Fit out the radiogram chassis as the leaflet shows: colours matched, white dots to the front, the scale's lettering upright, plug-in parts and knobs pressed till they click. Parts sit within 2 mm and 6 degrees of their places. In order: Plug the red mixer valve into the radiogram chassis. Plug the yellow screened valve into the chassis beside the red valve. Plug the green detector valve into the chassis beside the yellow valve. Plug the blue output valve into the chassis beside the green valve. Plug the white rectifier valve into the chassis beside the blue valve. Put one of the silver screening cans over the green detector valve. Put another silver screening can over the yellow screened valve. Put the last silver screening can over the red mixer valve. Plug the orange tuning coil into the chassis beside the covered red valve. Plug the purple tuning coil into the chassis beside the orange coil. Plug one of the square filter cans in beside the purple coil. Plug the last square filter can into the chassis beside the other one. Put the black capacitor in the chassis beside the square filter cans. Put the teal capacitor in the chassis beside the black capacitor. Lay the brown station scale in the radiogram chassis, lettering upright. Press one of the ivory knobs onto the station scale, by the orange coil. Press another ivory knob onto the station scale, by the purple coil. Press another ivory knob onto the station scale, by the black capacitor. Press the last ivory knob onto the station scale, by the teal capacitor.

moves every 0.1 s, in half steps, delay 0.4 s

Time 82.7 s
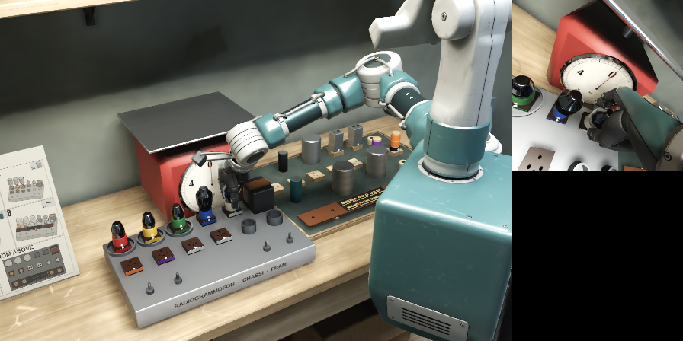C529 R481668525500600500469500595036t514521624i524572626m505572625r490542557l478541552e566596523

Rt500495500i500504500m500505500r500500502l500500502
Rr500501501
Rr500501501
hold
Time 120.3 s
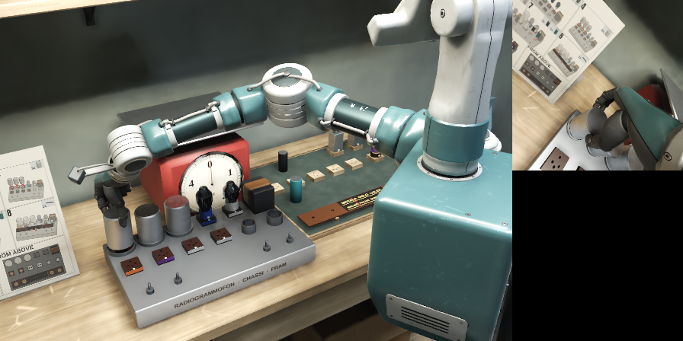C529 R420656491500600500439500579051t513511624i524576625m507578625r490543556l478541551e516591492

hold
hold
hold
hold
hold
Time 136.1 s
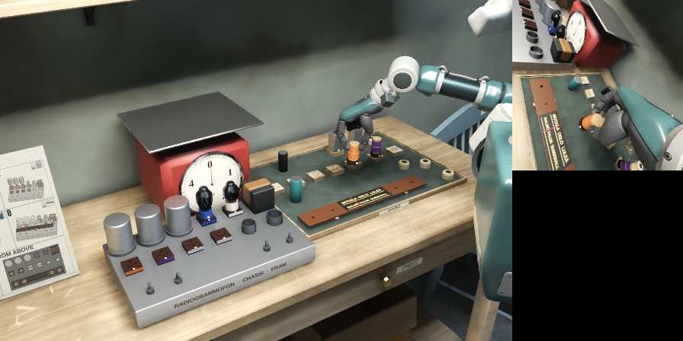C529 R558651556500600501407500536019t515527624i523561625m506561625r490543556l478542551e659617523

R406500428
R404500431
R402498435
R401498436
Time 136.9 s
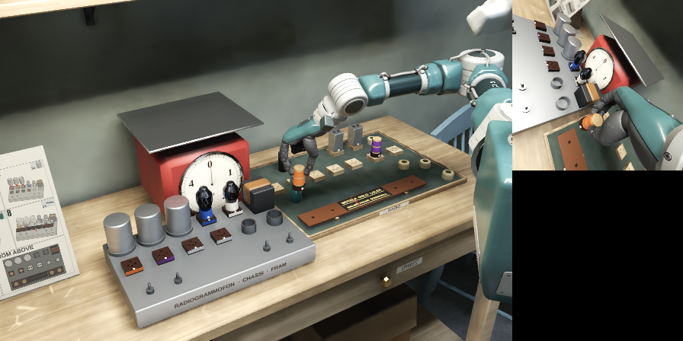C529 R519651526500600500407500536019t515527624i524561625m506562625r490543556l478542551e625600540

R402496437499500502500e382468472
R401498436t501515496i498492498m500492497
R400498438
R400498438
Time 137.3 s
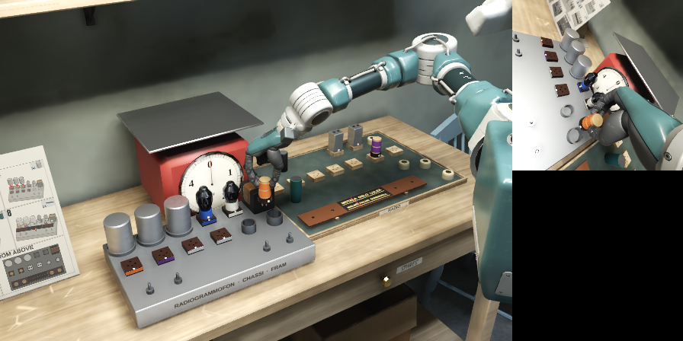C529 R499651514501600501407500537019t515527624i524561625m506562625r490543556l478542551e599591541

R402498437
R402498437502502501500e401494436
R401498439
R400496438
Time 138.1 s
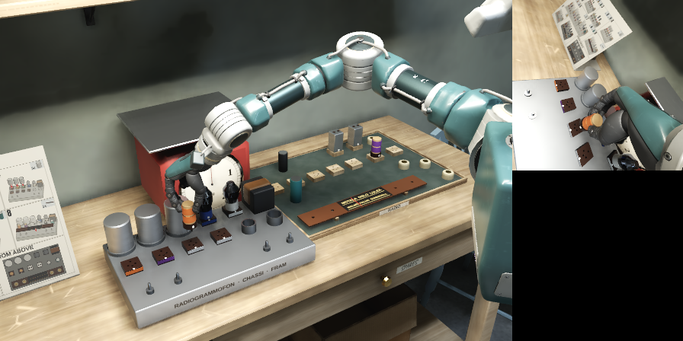C529 R457650489501600500407501537019t515527624i524560626m506562625r490543556l478542551e554585521

R425524453e446536407
R460540474
R490538494
R503520502t502514496
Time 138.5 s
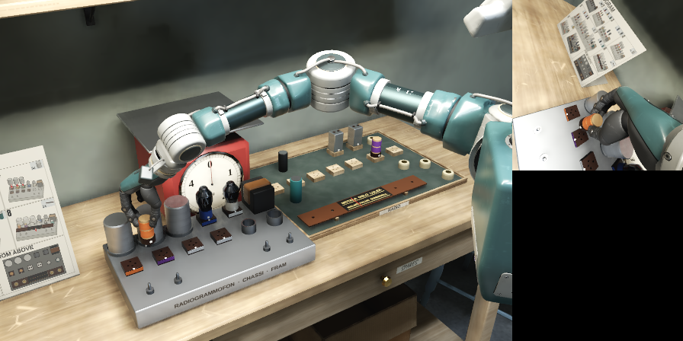C529 R437651476501600499407501537019t515527624i524560626m506562625r490543556l478542551e537589504

R504504500t502510498i499495498m499494498
hold
R500498496502500501500
hold
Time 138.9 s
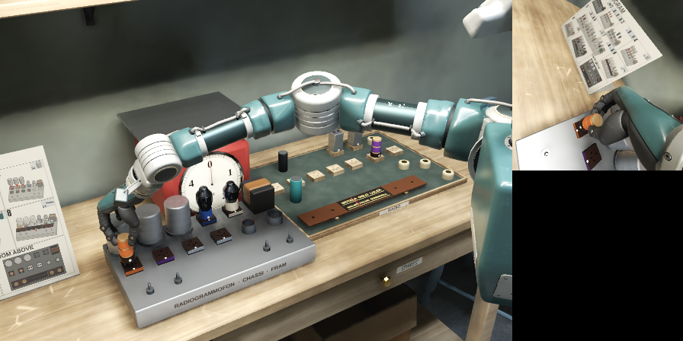C529 R429658472501600499407501537019t515527624i524560626m506562625r490543556l478542551e529595491

hold
hold
hold
hold
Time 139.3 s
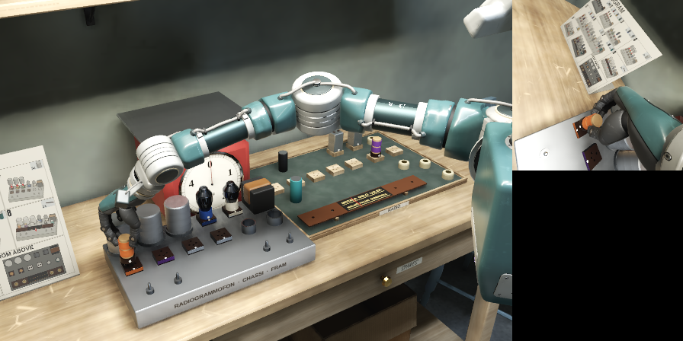C529 R429658472500600500407500538019t516527625i524560625m505561625r490543556l478542551e530595491

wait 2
R506504501501500498500
R509510505503500495500
R509514505t500511497
R504514500
R503514499
R503514499
R504508498
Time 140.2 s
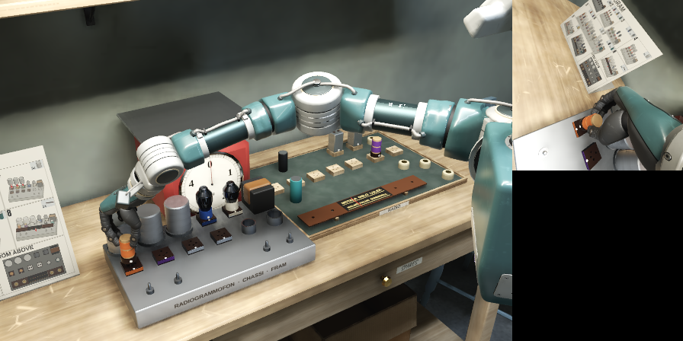C529 R429659473502600501407501537019t516527625i524560625m505561625r490543556l478542551e530596491

hold
Rt500513497i499494498m500494497
Rt500514496i499493498m500493497
R503504499t501518495i499491497m500491496
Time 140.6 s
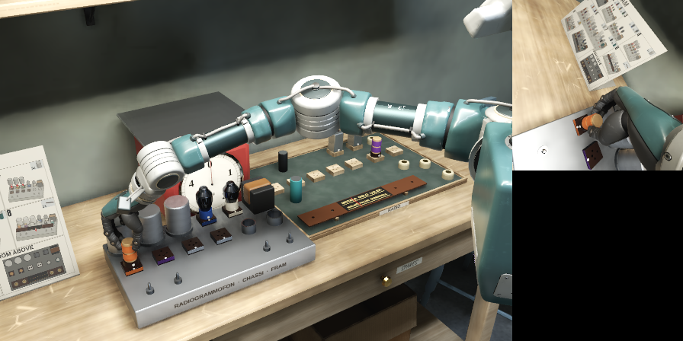C529 R429662473502600501407502537019t516527624i524560625m505561625r490543556l478542551e529597491

R503510499t502528490i498487495m500487494l500499500
R502516497t502531488i497485494m500485493
R502522497i497486495
R501528498
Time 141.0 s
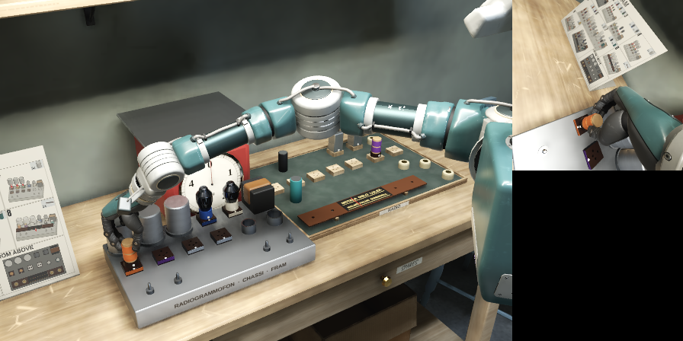C529 R430662473502600501407502537018t515527624i524560625m505561625r490543556l478542551e529597491

R503532499501500498500t502530489
R503536499t503531488m499486494
R503536499
hold
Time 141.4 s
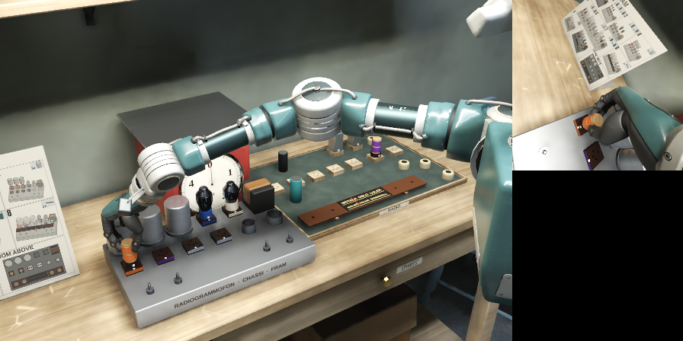C529 R429662473502600501407501538017t515528624i524559625m506561624r490543556l478541551e529598490

R503526499
R503516499
R503516499
R503516499
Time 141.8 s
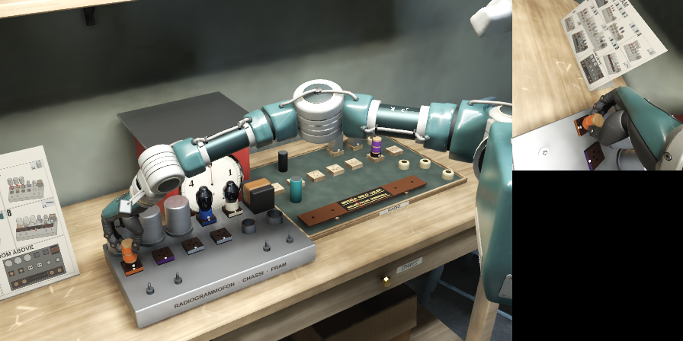C529 R429663473501600502407500538017t515528624i524559625m506560624r490543556l478541551e529599489

hold
hold
R503504499
R503494499
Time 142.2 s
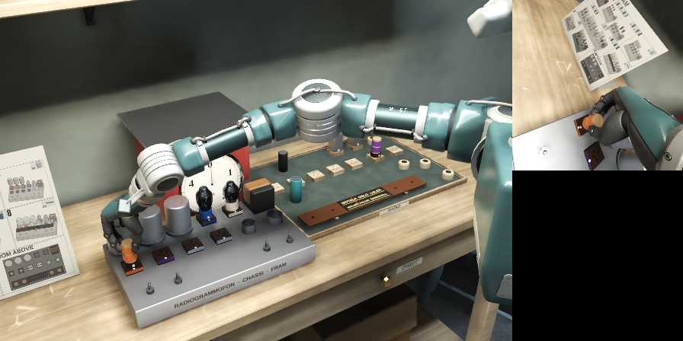C529 R429662473502600502407501538017t515528624i524559625m506560624r490543556l478541551e529599490

R501494498
R503494499
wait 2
Rt502524492i498489496m500489495
Rt501508498i499496499m500496499
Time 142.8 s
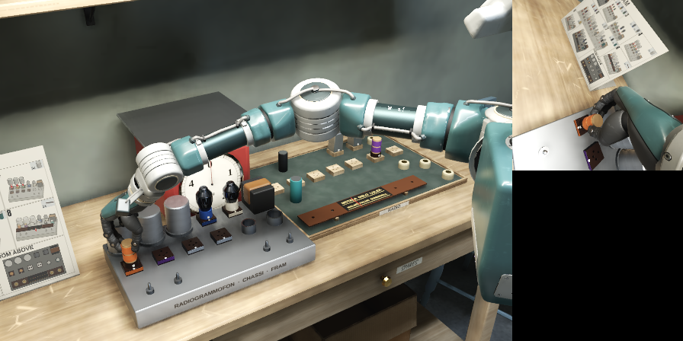C529 R429662473503600502407502538017t515527624i524559625m506560625r490543556l478541551e529598490

Rt500499500i500501500m500501500
Rt500499500i500501500m500501500
Rt500499500i500502500m500502500
Rt500499500i500502500m500502500
Rt499496500i500507500m500506500r500499501l500499501
Rt499490500i500513500m500512500r500497503l501498503
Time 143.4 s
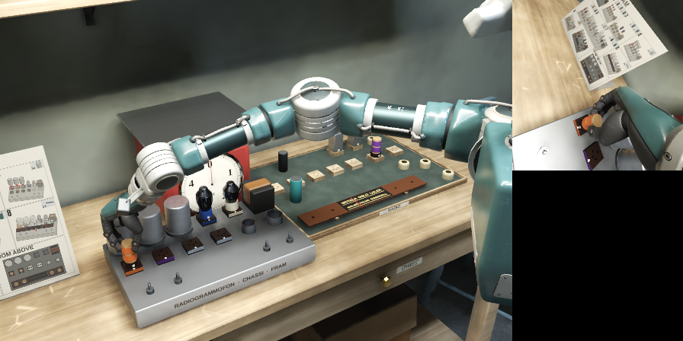C529 R429662473503600502407502538020t516526624i524560625m506561625r490543556l478541551e529598491

Rt499492500r500498506l501498505
Rt500497500r500499504
Rt500501500r500500503
Rm500501500r500500502l500500502
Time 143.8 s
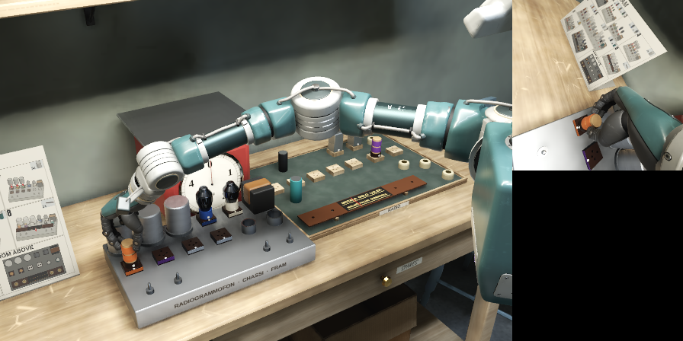C529 R429661473502600502407502538025t516523624i524563625m506564625r490542556l478541551e529598491

Rr500500502
Rr500500502
Rr500500502l501500502
Rr500500502
Rr500500502
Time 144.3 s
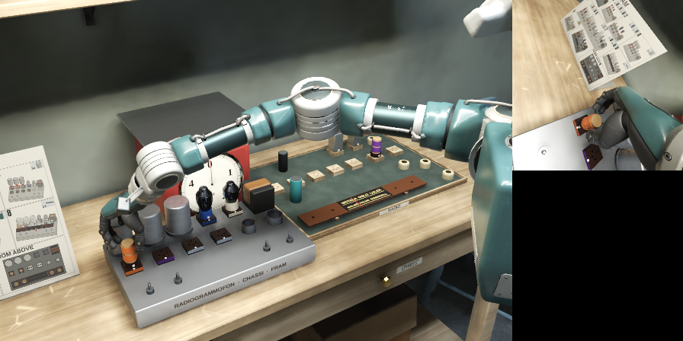C529 R429662473503600502407502538042t515518624i524575625m506575625r490540563l478539557e529598490

Rl500500501
hold
hold
R504498500
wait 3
R505504499498498503500
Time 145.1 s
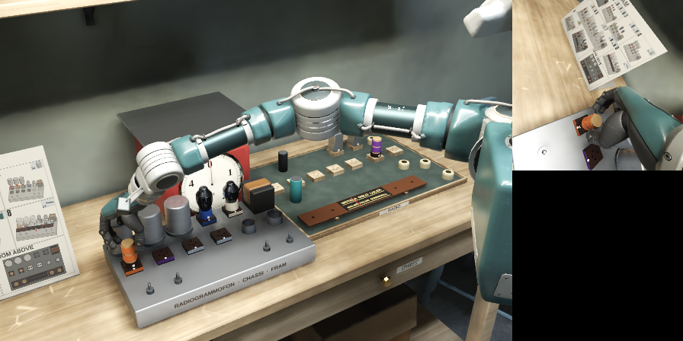C529 R429662473503600502407502538042t515518624i524575625m506575625r490540566l479539560e529598490

R509508501497498505500t500503500i499497500m500497500
R510508503t500506500i499494500m500495500e507498511
hold
Rt500505500i500495500m500495500
Rt500505500i500495500m500495500
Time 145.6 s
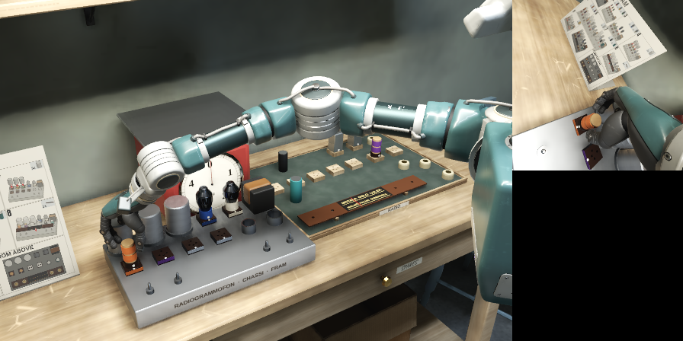C529 R430662473502600501407501537042t515518624i524575625m506575625r490540566l479539560e530598492

Ri500495500m500495500
Rt500505500i500494500m501495500
R502498497t500505500i500499500m501495500
Rt500505500m500495500
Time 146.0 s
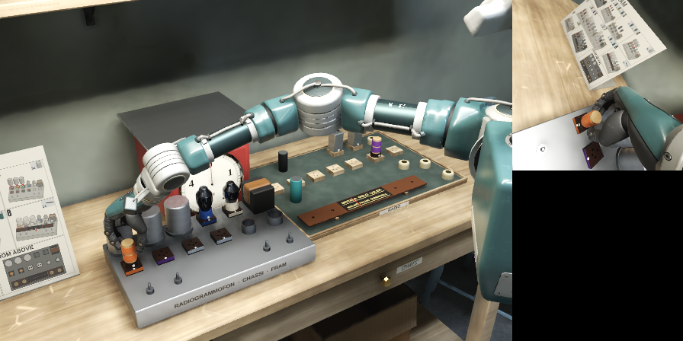C529 R430663474500600500407500537031t515523625i523569626m506570625r490540566l479539560e531597493

Rt500500499m500495500
Rt500503499i500497499m500499500
Rt501508498i500494499m500498499r500500499l500500499
Rt501514497i499492498m499496498r500500497l501500497
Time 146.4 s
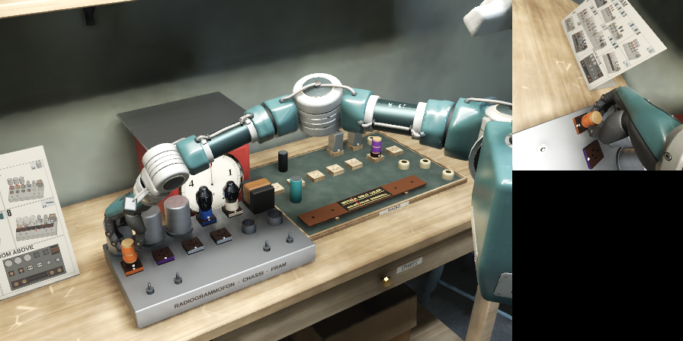C529 R430663474500600500407500537021t515528625i524565626m507563625r490540566l479539560e531597493

Rt501515496i499492498m499495497
Rr500500497l501501497
Rr500500497l501500497
Ri499491497l500500498
Rt502514496r500500497l500500498
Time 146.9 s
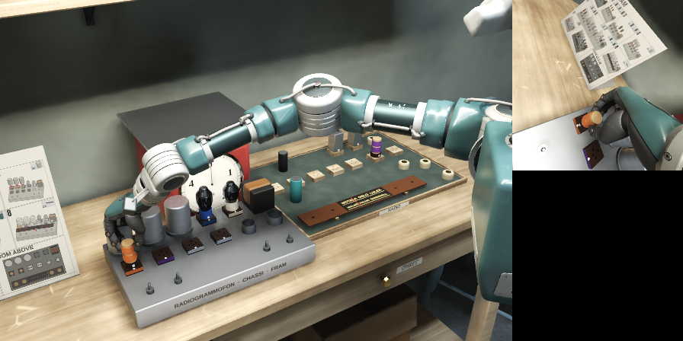C529 R430663474500600500407500537019t515529624i524565626m506561625r490540565l479539558e530597493

hold
Rt502517495i498490497m500494498r500501497l500501498
R502504497t503526490i497485495m500490496
R502510497t504529488i497484494m500489495
R502516497t504531488i497483494m500489495r500501499l500501499
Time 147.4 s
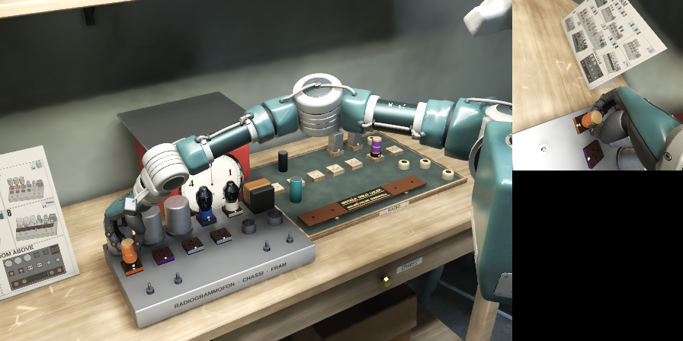C529 R430663474500600500407500537017t514530624i524565626m506560624r490540560l479539554e530597493

R502520497t504530488i497482494
R502526497r499501499l500501499
R502530497t505531487r499501499l500501499
R502532497i498484494m499488494
R502530497
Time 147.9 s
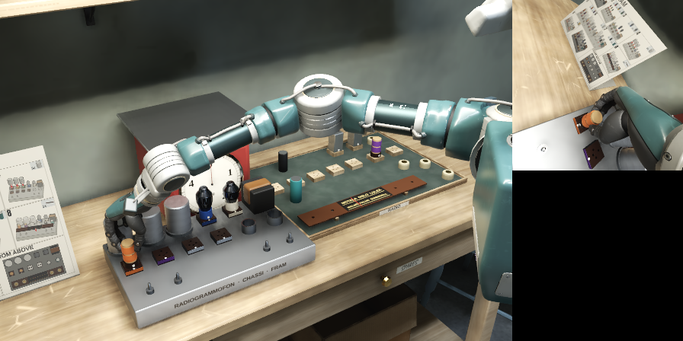C529 R430663474500600500407500537016t514531624i524564625m506559624r490541558l479540552e530598493

R502520497
R504510498
R502508497
hold
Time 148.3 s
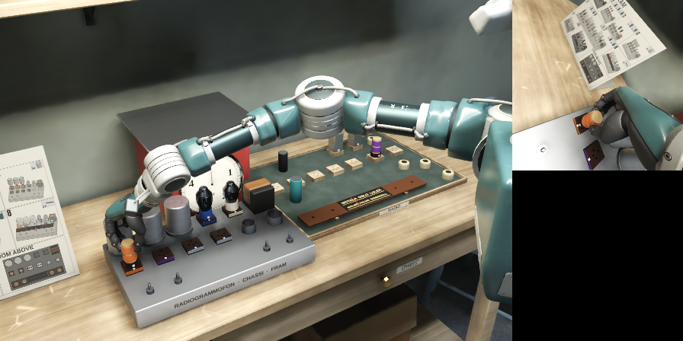C529 R430663474499600500407499537016t514531624i523564625m506559624r490542556l478542551e530599493

hold
R504500498
R503494499
R503494499
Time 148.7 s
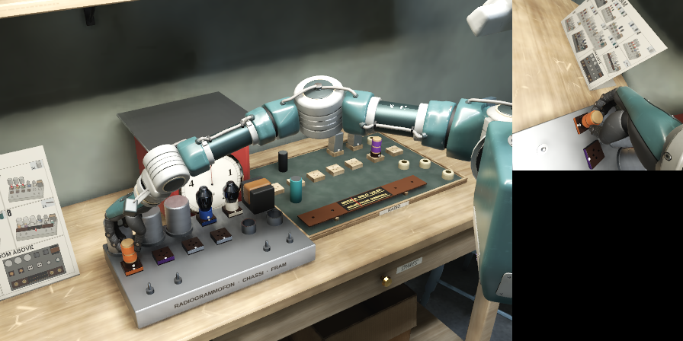C529 R430663474500600500407500537015t513531624i524564625m505558623r490542556l478542551e530598493

hold
hold
R502494497t504530488i497483495m501491496r500501499
hold
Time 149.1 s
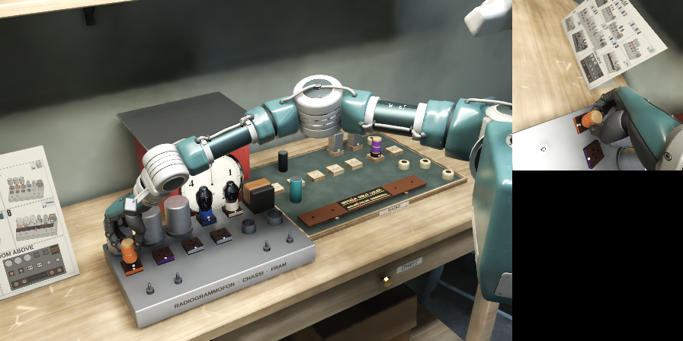C529 R430663474501600500407500537015t514531624i524564625m505558624r490542556l478542551e530598493

R502500497t503527489i497484495m500492496
R500504496t502522492i498487496m500493497
Rt500508498i499495499m500498499
Rt500499500i500501500m500501500
Rt500499500
